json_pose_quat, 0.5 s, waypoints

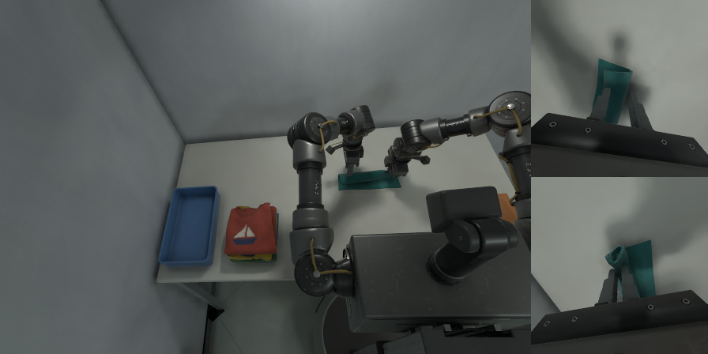R 547 -79 46, 20 1 -98, -98 1 -20, 9. L 557 87 62, -15 1 -99, 99 -2 -15, 32. Base. Camera -127 278 1074, 55 13 -83, 1 -99 -14
{"right": {"position": [0.547, -0.079, 0.046], "rotation": [0.076, -0.699, 0.708, -0.067], "gripper": 0.009}, "left": {"position": [0.557, 0.087, 0.062], "rotation": [0.057, -0.712, -0.698, 0.053], "gripper": 0.032}, "base": [0.000, 0.000, 0.000]}

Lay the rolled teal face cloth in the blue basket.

{"right": {"position": [0.545, -0.079, 0.045], "rotation": [0.198, -0.681, 0.684, -0.172], "gripper": 0.006}}
